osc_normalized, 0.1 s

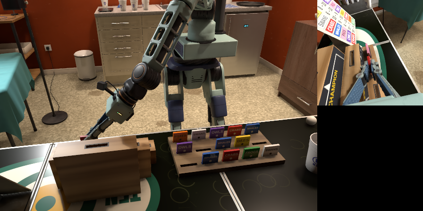R 489 -532 124, -2 -70 -72, -100 3 0, 8. Base. Camera 1135 -416 596, -85 15 -50, 18 98 -2

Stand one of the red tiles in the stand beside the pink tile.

[-0.001, -0.002, -0.008, 0.000, 0.000, 0.000, 1.00, 0.000, 0.000, 0.000]
